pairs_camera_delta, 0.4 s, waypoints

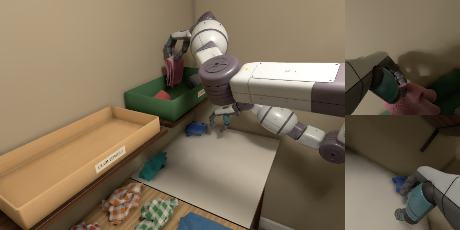R 276 77 1350, -12 85 52, -79 -40 48, 40, tips 22 28 153, 30 88 154, 5 89 154. L 10 -305 1155, -31 75 59, 78 55 -29, 5, tips 19 -47 151, 30 -73 154, 6 -73 154. Base. Camera 1518, -5 -91 -41

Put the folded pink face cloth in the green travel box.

R: position x=+0 y=+0 z=+0 grip=-1 thumb thumb_x=+0 thumb_y=+0 thumb_z=+0 | L: position x=+4 y=+23 z=+21 rotation rx=-0.1 ry=+0.2 rz=-0.5 grip=-5 thumb thumb_x=+3 thumb_y=-7 thumb_z=-2 index index_x=+0 index_y=+4 index_z=-1 middle middle_x=+0 middle_y=+2 middle_z=-1 | base forward=+0 left=+0 turn_left=+0.0
